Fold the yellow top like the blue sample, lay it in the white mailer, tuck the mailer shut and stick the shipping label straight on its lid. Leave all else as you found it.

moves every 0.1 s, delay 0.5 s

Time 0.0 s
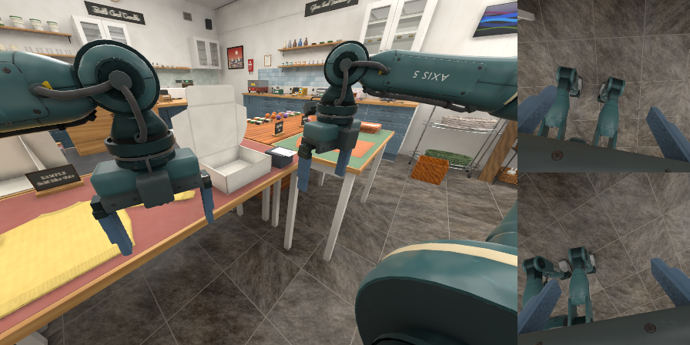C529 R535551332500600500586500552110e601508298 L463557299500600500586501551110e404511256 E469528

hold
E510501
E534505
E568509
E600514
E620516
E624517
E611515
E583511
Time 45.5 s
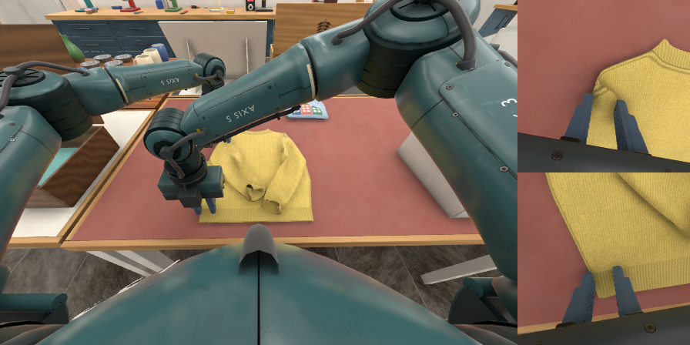C549 R467594300500600500600500508024e538512305 L469594366500600500599500484027e420532309 E500549

R500503500 L500503500
L500503500
L500504500
R500503500
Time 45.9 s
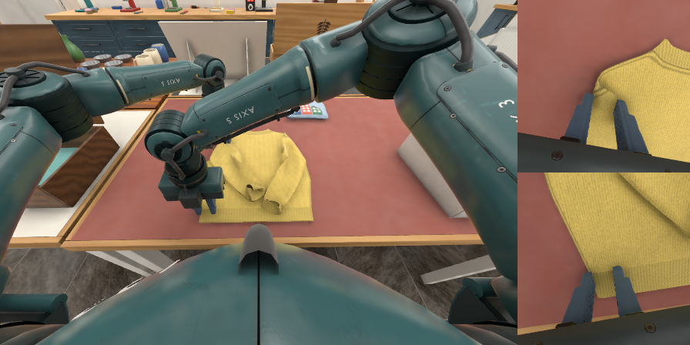C549 R467595300500600500600500508024e537513305 L469595366500600500599500484026e420533309 E500549

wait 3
R501503500500500501496 L501504500500501500494
L502504500
R502503500500500500493 L502504500499500500490
L501504500
R501503501499500500496 L502504500500500500495
R502503501 L502504500
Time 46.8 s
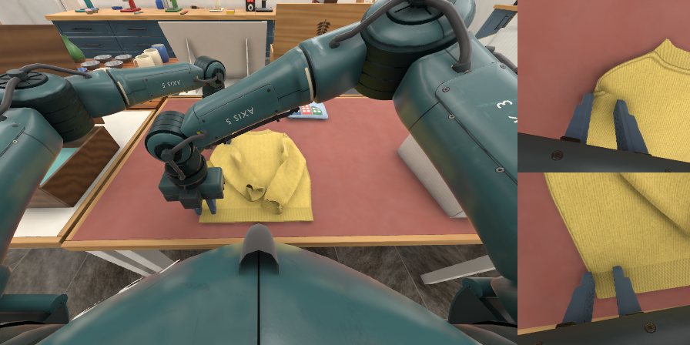C549 R467595300500600500600500508024e537513306 L469595366500600501599500484026e420533310 E500549

R503503501500500501497 L502504500500500500496
hold
R503503500500500500495 L502504500500500500495
R504503500 L503503499
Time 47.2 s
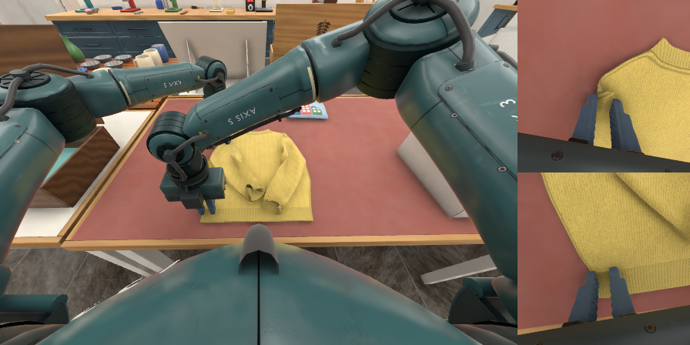C549 R467595301500600501600500508012e538513306 L470595366500600500599500484013e421533310 E500549

L503504499
hold
hold
L501503500
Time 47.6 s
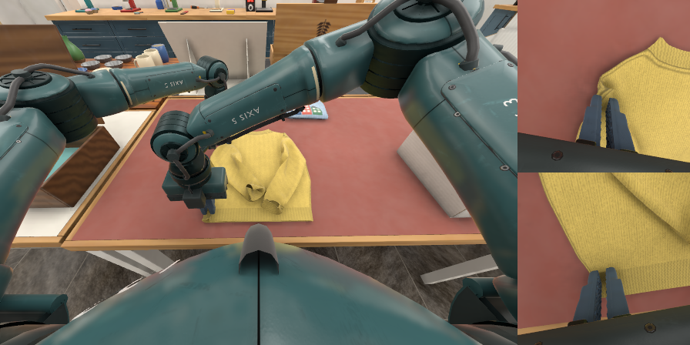C549 R468595301499600501600501508005e539513306 L470595366500600501599500484004e421533310 E500549

hold
L501504500
hold
hold
R503502500499500500500 L502503500500500501500
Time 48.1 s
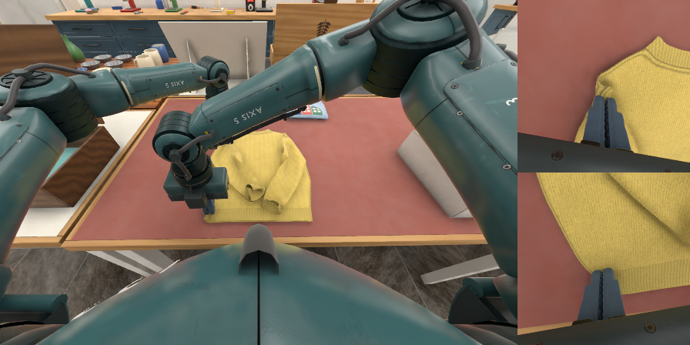C549 R469595301499600501600501508002e540513306 L471595366500600501599500484002e421533310 E500549

R504500500499501502500 L503501500500499502500
R505498500499501503500 L504499501500499504500
R505495500500501504500 L505496501500498505500
R506492500500501506500 L506493501501498506500
R507491499500501508500 L506491502502497507500
R507491499499501508500 L506491502502497508500
R507491500499501508500 L506492501502497508500
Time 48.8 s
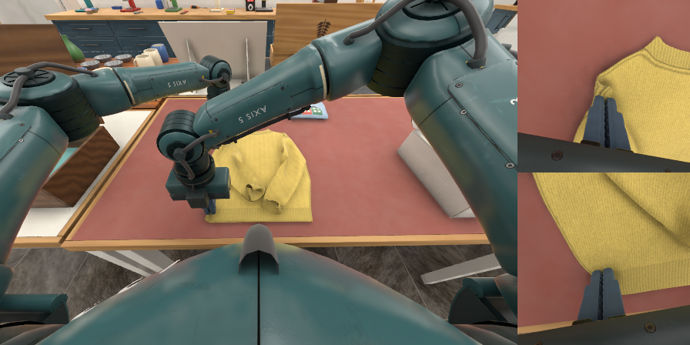C549 R470595300497600500600503507002e542512306 L472595366497600501599503485002e424532310 E500549

R508490500500501508500 L506492501503497508500
R508490499500502507500 L506491501503496507500
R507492499499502507500 L506492500503496507500
R507495500499502508500 L505493500503497507500
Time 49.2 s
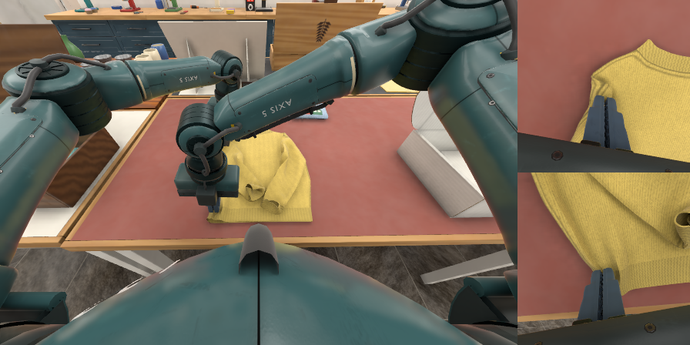C549 R473591300486599499599514506002e551511307 L474592366487599503598513489002e430530311 E500549

R508498500499502508500 L506495501503497507500
R508499500499501507500 L506497500504496507500
R507500500499501507500 L506499500504496507500
R507500500500502508500 L507499500504497507500
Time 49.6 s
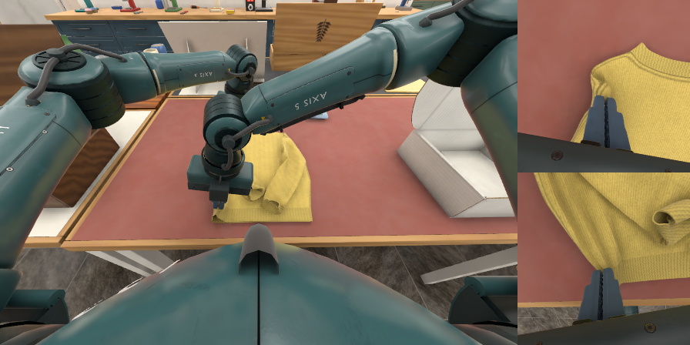C549 R476587300475597500597525503002e561510306 L477588367476597506597525495002e437527312 E500549

R508500500499502508500 L507499500504497507500
R508500500499502507500 L506499500504496507500
R507501500499502507500 L506500500504496507500
R507501500499502508500 L506501500504497507500
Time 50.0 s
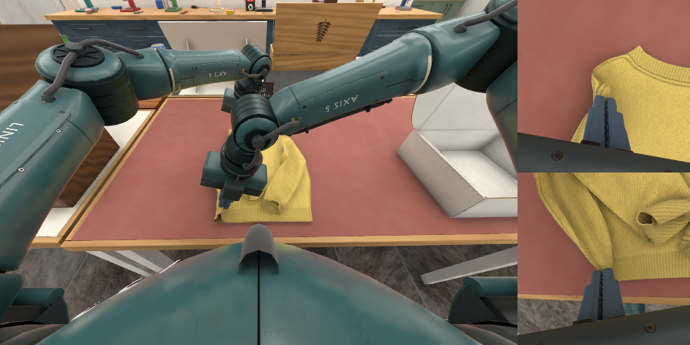C549 R479586300464593499593536501002e571512306 L479586367465593510594535502002e444526312 E500549

R507502501499502508500e520507495 L507502499504497507500
R506504501499501508500 L507503500504497507500
R506506500499501508500 L506504500504498506500
R507508501499501507500 L506506499505498506500
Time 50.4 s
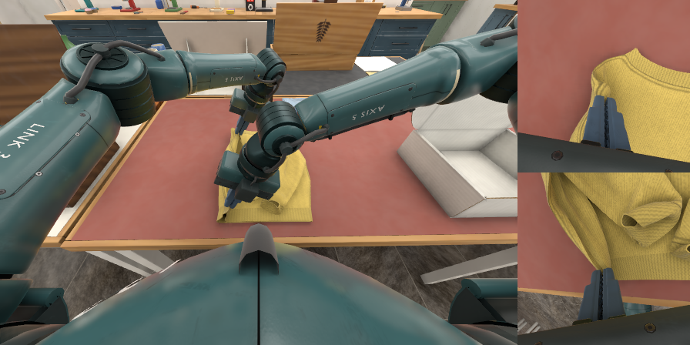C549 R482586300454589499589546498002e580515304 L482586367455588513589544509002e451526311 E500549

R506508500499501506500 L506506499505498506500
R504507500500501505500 L505505499504498505500
R503506500500501504500 L503504500502499504500
R502504500 L502504500502499502500
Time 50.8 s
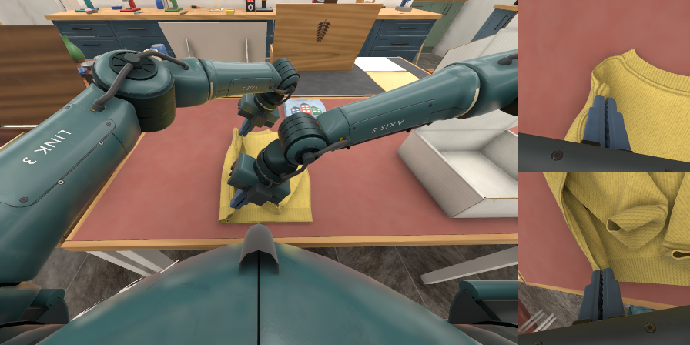C549 R485588300443582499582556495002e589520302 L485587367446583516584552515002e459528310 E500549

R501502500500500501500 L501502500501500501500
hold
hold
hold
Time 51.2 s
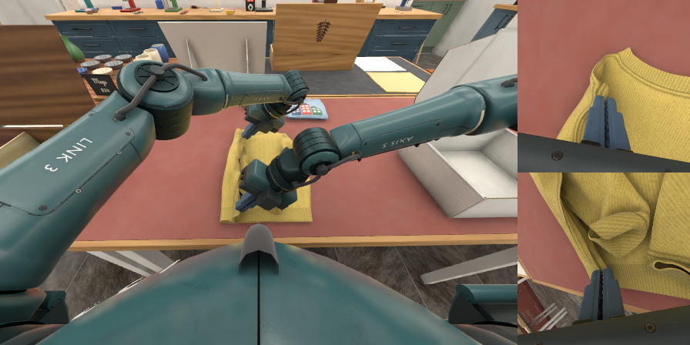C549 R487591300437578499578563494002e594525300 L487589367440577519580557520002e464531309 E500549

R502500500 L501501500
R504500500500500501500 L502501500
R505500500 L502501500
R504500500500500501512 L502501500501499501512
R503500500
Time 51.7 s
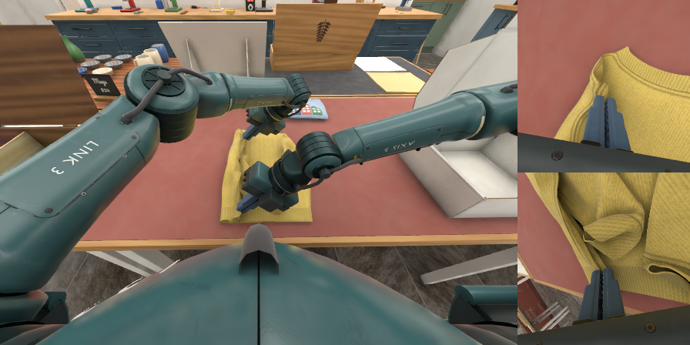C549 R487592300437577499577563494002e594525300 L487590367439577520579557521002e465531308 E500549

L500500500500500500500
R500500500
L500500500
hold
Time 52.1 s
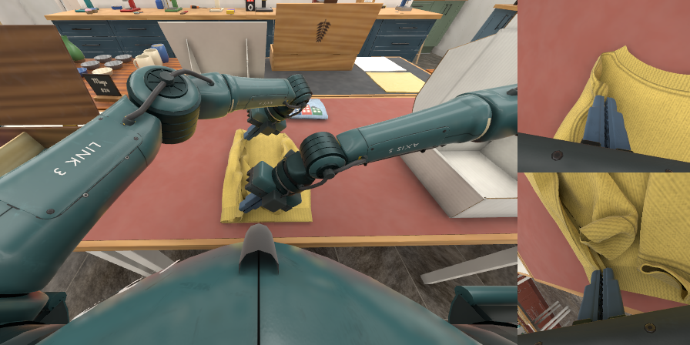C549 R489592300436577499576564494004e597526299 L488590367439576520579558521007e466532308 E500549

hold
R504497500 L505497499
R509493500 L510493498
R514488500 L512486495500500499500
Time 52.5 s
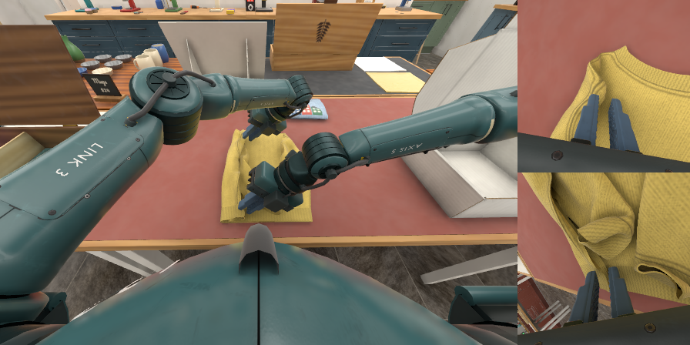C549 R490592300435576499576564494014e597526299 L488590367439576520579558521014e466532308 E500549

R517484500500500498506 L510480493499501497506
R519477501500500494500e511481486 L505474493498502491500
R519473501500499490505e505474488 L501470493497502487509
R517473501501498487500 L499471493496503485500
R517476501501498486500 L500476492496503484500
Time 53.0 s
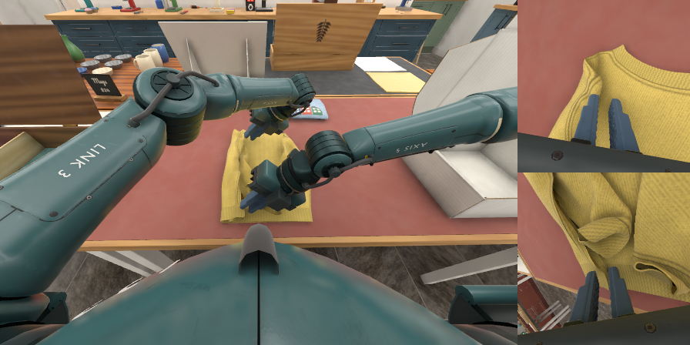C549 R492590300436576499576564494014e601525296 L491588366439576520579558521014e469531307 E500549

R521479502501498485500 L498481489495503484500
R526482504501497485500 L495484485494503485500
R532485506500497487500 L488487480494503485500
R536487509500498488500 L482489475493503486500
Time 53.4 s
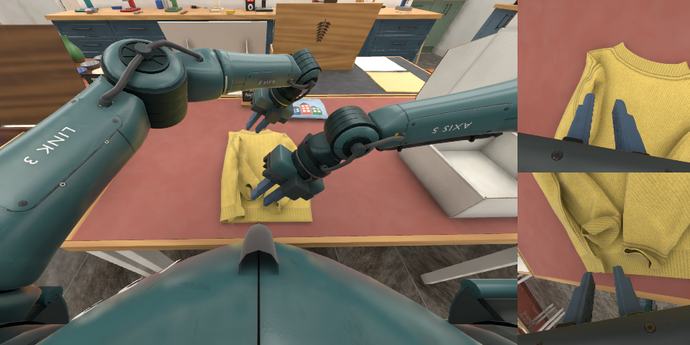C549 R500580301444583499583556494025e604516291 L493577363451585519587547517024e458521309 E500549

R537489511501498489500e511494485 L477490470492504487500
R537491512501498489500e510495486 L476492468492504487500
R537492514501498490500e509498488 L477494465493503489500
R535493518501497490500e507499492 L482496462494502491500
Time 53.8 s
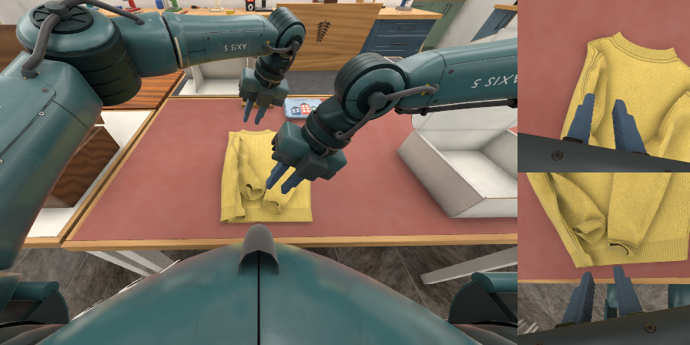C549 R510571302463593499593537498025e605509287 L492569357473595514596526510024e440516309 E500549

R530495524501496490500e500498499 L494499460496502493500
R523498530500496490500e493497506 L504502459498502495500
R514500535500496492500e486497513 L512503459499502496500
R506502537501495494500e483498517 L518503461499501497500
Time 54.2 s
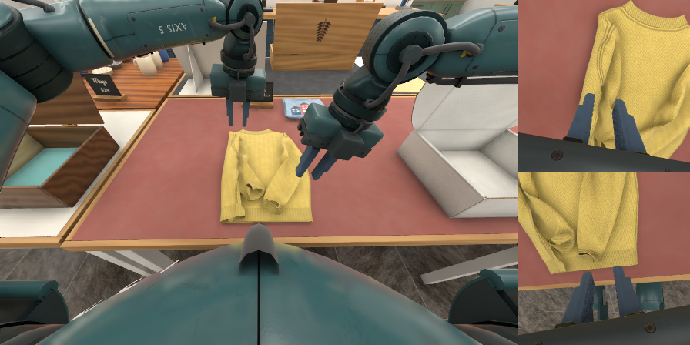C549 R527566307478598499598522501025e610508281 L482565344493600505600507503024e418516306 E500549

R502503539501495495500e481500519 L523503463499501498500
R501504539501496496500e481501518 L527504466499501498500
R500504539501496498500e481503517 L531505470499501498500
R500504539501496499500e481504517 L534505474500501499500
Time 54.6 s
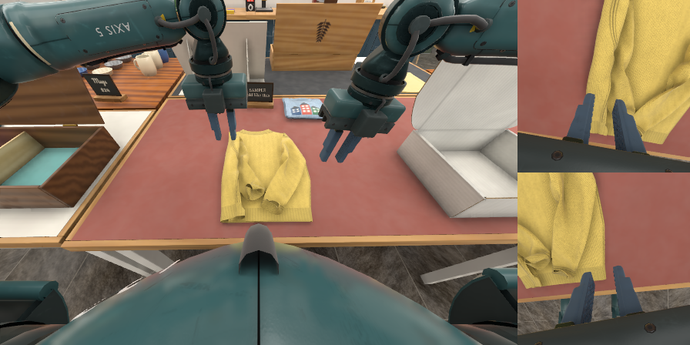C549 R538564318492600499599508507025e608507282 L480564326503600501600497500024e408517302 E500549

R498505538501496499500e479505517 L538506480500502501500
R494506537501496499500e477507518 L540507486500502502500
R488507535501496500500e473507519 L541508490499502502500
R482508533501496500500 L541509492500502503500
